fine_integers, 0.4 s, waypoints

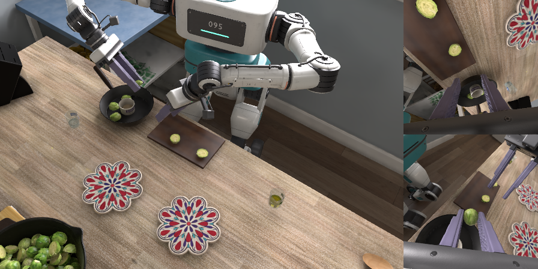R 390 -174 151, 4 69 -72, 95 19 24, 31. L 454 -40 128, -5 -53 -85, 87 -44 23, 46. Base. Camera 1140 329 978, -60 -22 -77, -37 93 3
38989,-17429,15121,-15474,-20754,-8678,3131,45356,-3971,12827,22957,13231,-4357,4649,0,0,0

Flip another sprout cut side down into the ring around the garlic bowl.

36757,-18860,11948,-12687,-26167,-5715,3108,45398,-1913,8627,24024,18479,-1328,4649,2,-3,0
